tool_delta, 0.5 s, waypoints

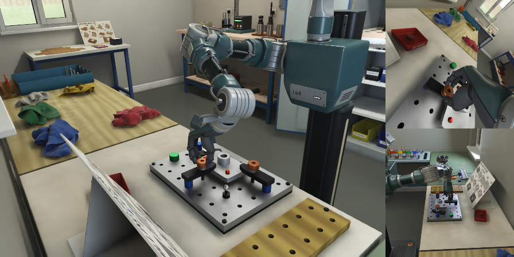R 10 421 708, -1 100 0, -63 -1 78, 23, tips 10 27 124, 25 64 125, 6 66 125, -10 43 56, -22 41 51. Base. Camera 484, -2 41 91, 100 4 0

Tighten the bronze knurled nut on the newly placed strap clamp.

R499500499500500500504t500499500i500501500m500502500r500499500l500500500 B500500500
